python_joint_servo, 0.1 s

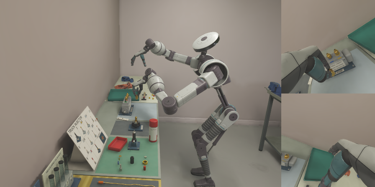R joints 122 53 -70 110 65 -97 63, 744 -250 408, 0 0 -100, 97 -23 0, 119, tips 21 -14 152, 30 130 154, 6 130 155. L joints 83 28 -55 113 27 -102 64, 739 29 164, 5 1 -100, -99 -11 -5, 0, tips 21 -46 152, 24 -74 154, 9 -56 78. Torso joints 438. Base. Camera 589 2071 834, 5 -95 -31, -100 -6 2
right.servo_j([2.122, 0.931, -1.225, 1.913, 1.141, -1.685, 1.106])
right.gripper.move(0.119)
right.move_thumb(0.021, -0.014, 0.152)
right.move_index(0.030, 0.130, 0.154)
right.move_middle(0.006, 0.130, 0.155)
left.servo_j([1.456, 0.483, -0.968, 1.971, 0.480, -1.776, 1.115])
left.gripper.move(0.000)
left.move_thumb(0.021, -0.046, 0.152)
left.move_index(0.024, -0.074, 0.154)
left.move_middle(0.009, -0.056, 0.078)
torso.move(0.438)
base.move(0.000, 0.000, 0.000)

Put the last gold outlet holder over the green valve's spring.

right.servo_j([2.124, 0.930, -1.225, 1.912, 1.142, -1.687, 1.106])
left.servo_j([1.504, 0.507, -0.922, 1.907, 0.524, -1.769, 1.075])
left.move_thumb(0.023, -0.061, 0.148)
left.move_index(0.026, -0.059, 0.149)
torso.move(0.437)
